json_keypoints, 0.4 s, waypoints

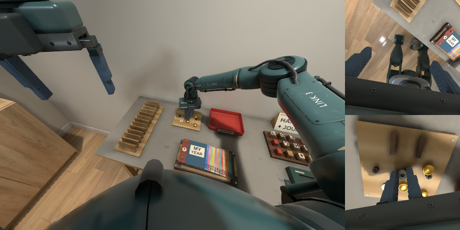R 556 -167 30, 0 0 -100, -6 -100 0, 16. L 321 145 400, 0 0 -100, 0 -100 0, 110. Base. Head -8 47. Camera 109 -11 527, 68 -10 -73, -14 -99 0
{"right": {"points": [556.1, -167.1, 150.2, 557.6, -149.0, 30.2, 555.2, -185.1, 30.2]}, "left": {"points": [321.4, 145.0, 519.6, 321.4, 79.8, 399.7, 321.3, 209.8, 399.5]}, "base": [0.0, 0.0, 0.000], "head": [-0.140, 0.813]}

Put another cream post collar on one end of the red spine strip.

{"right": {"points": [534.8, -161.0, 194.3, 536.2, -146.0, 74.3, 534.2, -176.1, 74.3]}, "base": [0.0, 0.1, 0.000]}
